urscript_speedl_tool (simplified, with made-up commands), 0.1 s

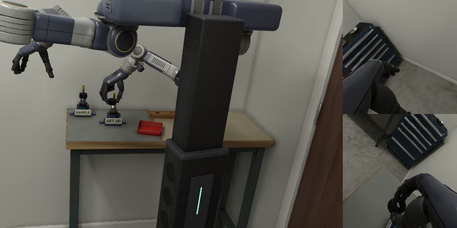R -194 557 1502, 0 100 0, -92 0 -39, 28, tips 15 25 124, 24 68 125, 6 68 125, -10 41 57, -21 40 52. L -434 390 1254, 4 99 14, 97 0 -25, 96, tips 15 12 123, 21 -106 124, 4 -106 125, -13 -107 122, -28 -104 102. Base. Camera 704, 4 37 93, 99 -11 0

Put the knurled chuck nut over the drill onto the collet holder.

right: speedl(in_tool([-0.129, -0.060, -0.107, 0.04, -0.02, -0.71]), a=5)
right: rq_move(219)
right: set_thumb([0.000, 0.000, 0.000])
right: set_index([0.000, 0.000, 0.000])
right: set_middle([0.000, 0.000, 0.000])
right: set_ring([0.000, 0.000, 0.000])
right: set_little([0.000, 0.000, 0.000])
left: speedl(in_tool([0.000, 0.000, 0.000, 0.00, 0.00, 0.00]), a=5)
left: rq_move(0)
left: set_thumb([0.000, 0.000, 0.000])
left: set_index([0.000, 0.000, 0.000])
left: set_middle([0.000, 0.000, 0.000])
left: set_ring([0.000, 0.000, 0.000])
left: set_little([0.000, 0.000, 0.000])
set_base([0.000, 0.000, 0.00])
